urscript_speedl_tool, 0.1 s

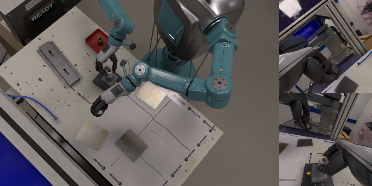R -44 1193 531, 17 90 -39, -92 -1 -40, 21, tips 15 26 124, 21 63 126, 4 62 125. L -68 1117 349, -41 88 -24, 65 47 60, 44, tips 16 -16 124, 22 -75 125, 4 -74 125. Base. Camera 1324, 7 94 34, 100 -8 0

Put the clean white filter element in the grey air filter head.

speedl(in_tool([-0.022, 0.000, 0.049, 0.00, 0.00, 0.00]), a=5) # right
rq_move(238) # right
set_thumb([0.000, 0.000, 0.000]) # right
set_index([0.000, 0.000, 0.000]) # right
set_middle([0.000, 0.000, 0.000]) # right
speedl(in_tool([0.000, 0.000, 0.000, 0.00, 0.00, 0.00]), a=5) # left
rq_move(178) # left
set_thumb([0.000, 0.000, 0.000]) # left
set_index([0.000, 0.000, 0.000]) # left
set_middle([0.000, 0.000, 0.000]) # left
set_base([0.000, 0.000, 0.00])
